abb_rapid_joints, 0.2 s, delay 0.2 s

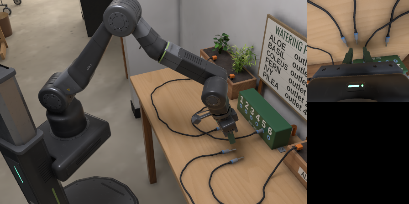R joints 69 50 68 10 46 -30, 262 -619 78, 22 -22 -95, 70 71 -1, 31. Torso joints 459. Base. Camera -540 -871 905, 63 46 -62, 54 -84 -7
MoveAbsJ [68.6,49.8,68.3,9.7,45.6,-30.0], vmax, fine, tool0;
g_MoveTo 30.5;
Set_torso [459.0];
Set_base [0.0,0.0,0.0];

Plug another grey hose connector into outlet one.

MoveAbsJ [70.1,48.1,72.2,12.2,41.9,-32.9], vmax, fine, tool0;
Set_base [0.1,-0.1,0.0];
